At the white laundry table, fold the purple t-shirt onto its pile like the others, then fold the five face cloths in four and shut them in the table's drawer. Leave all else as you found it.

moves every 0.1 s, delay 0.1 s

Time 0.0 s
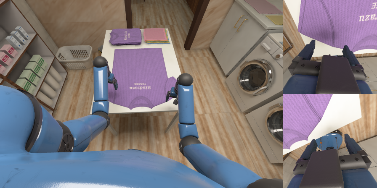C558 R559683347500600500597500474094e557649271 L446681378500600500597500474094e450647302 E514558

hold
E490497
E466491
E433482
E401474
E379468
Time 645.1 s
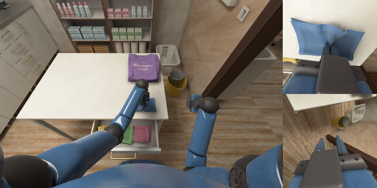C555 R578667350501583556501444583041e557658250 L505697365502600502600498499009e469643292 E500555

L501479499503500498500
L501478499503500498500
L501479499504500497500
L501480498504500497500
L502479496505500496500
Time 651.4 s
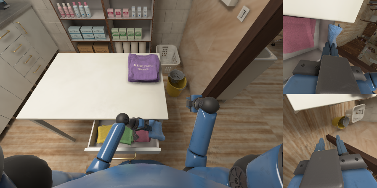C555 R578667350501583556501444583041e557658250 L516705319572570499570428499009e447658245 E500555

L477515500
L476517500500500502500
L475518500
L477518500500500502500
L482514500500499502500
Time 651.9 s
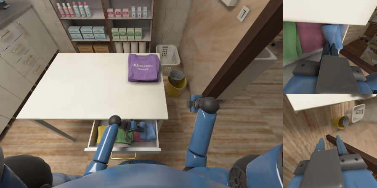C555 R578667350501583556501444583041e557658250 L503714320570572499572430499009e447658243 E500555

L488510500
L493505499500500501500
hold
hold
hold
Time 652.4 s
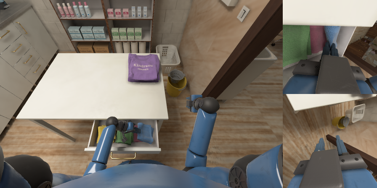C555 R578667350501583556501444583041e557658250 L499717319569573499573431499009e447658242 E500555

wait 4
L498503501
L495506501499500501500
L491509501
L489512501500500501500
L491511500
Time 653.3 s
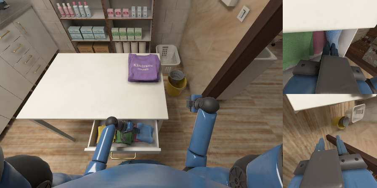C555 R578667350501583556501444583041e557658250 L497720320568573499573432499009e447658244 E500555

L493507500500500501500
L496503500
hold
hold
L500500500
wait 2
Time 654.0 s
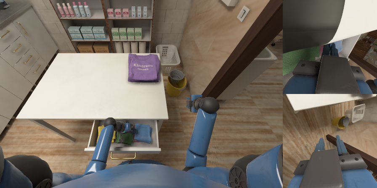C555 R578667350501583556501444583041e557658250 L494723320567574499574433499009e447658244 E500555

L501499500
L502499500500500500515
L504498500
L504497500500500500523
L503496500
L501495500
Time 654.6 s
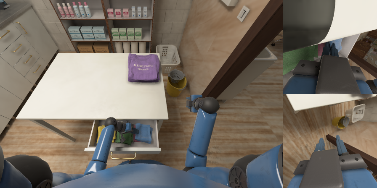C555 R578667350501583556501444583041e557658250 L496722320567574499574433499022e447658244 E500555

L498493500
L495491500500499501500
L492488500
L490486499500500501500
L488485500
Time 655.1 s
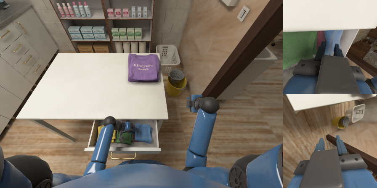C555 R578667350501583556501444583041e557658250 L493717320567575499575433499032e447658242 E500555

L487484500501500501500
L487482499502499503500
L487480497504498506500
L486478495507498508500
L485479494509497509500
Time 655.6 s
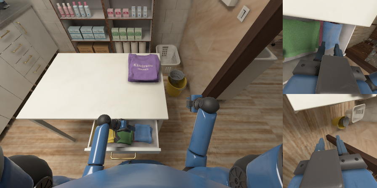C555 R578667350501583556501444583041e557658250 L486707319561579505579439497032e447657235 E500555

L483483494509497510500
L481487492509497510500
L479491488509496510500
L476495483510496512500
L473496477509496513500
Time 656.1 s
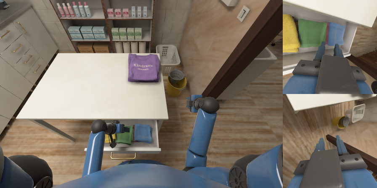C555 R578667350501583556501444583041e557658250 L475699314545587523589456494032e447653219 E500555

L472497474508496514500
L472497474506497514500
L476498477504498512500
L483499484502498509500
L490499490501499506500
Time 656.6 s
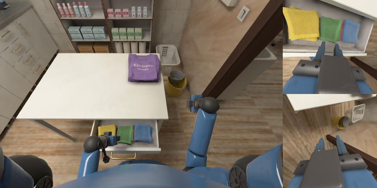C555 R578667350501583556501444583041e557658251 L461697302522591536598479495032e447644200 E500555

L495500496
hold
L500500500
hold
L500500497500499501500
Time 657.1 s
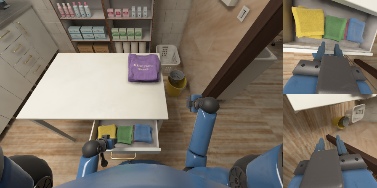C555 R578667350501583556501444583041e557658250 L459697300518591536598482495032e447643199 E500555

L500502492501499503500
L499504485502499506500
L498506478502498508500
L498508475502498508500
L499510477502499508500
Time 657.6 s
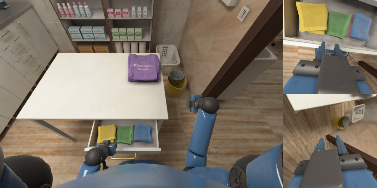C555 R578667350501583556501444583041e556658250 L458700291507592539600494497032e429637193 E500555

L499511481501499506500
R500500501 L499514487500499503500
L500518492500499501500
L501520495
L500521496501500500500
